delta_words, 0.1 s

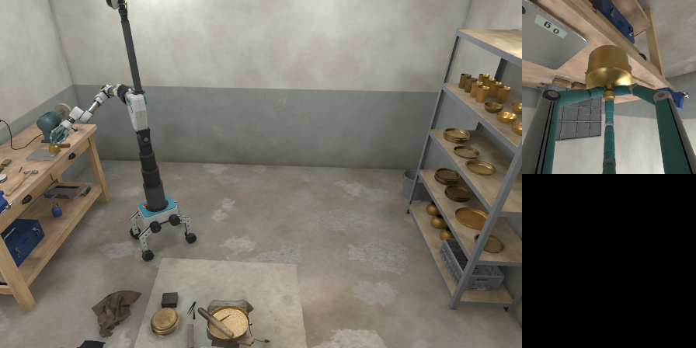R -1604 1256 2438, -56 63 -53, 37 -39 -85, 13, tips 0 -14 199, 13 6 199, -8 6 199. Base. Camera 1360, 0 53 85, 100 0 0

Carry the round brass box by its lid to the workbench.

R right 0 close 13t501512496i485485493m505498498 B503499499
